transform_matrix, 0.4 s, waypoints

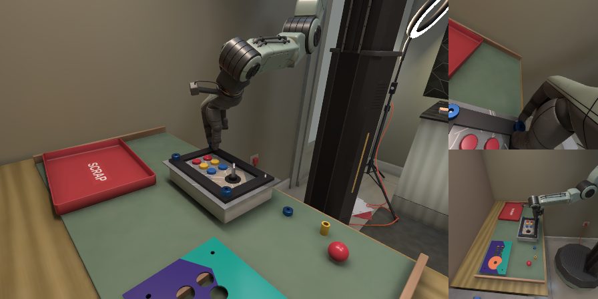R 533 219 894, 0 0 -100, 7 -100 0, 9, tips 20 35 149, 21 74 150, 8 53 90, -13 48 80. Base. Camera 688 860 1166, -26 -87 -41, -96 27 3
matrix: 0.998 0.069 0.000 0.533 0.069 -0.998 -0.001 0.219 0.000 0.001 -1.000 0.894; gripper: 0.009; thumb: 0.020 0.035 0.149; index: 0.021 0.074 0.150; middle: 0.008 0.053 0.090; ring: -0.013 0.048 0.080
base: 0.000 0.000 0.000

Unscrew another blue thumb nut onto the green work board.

gripper: 0.000; thumb: 0.020 0.046 0.146; index: 0.023 0.062 0.147; middle: 0.008 0.052 0.083; ring: -0.013 0.048 0.074
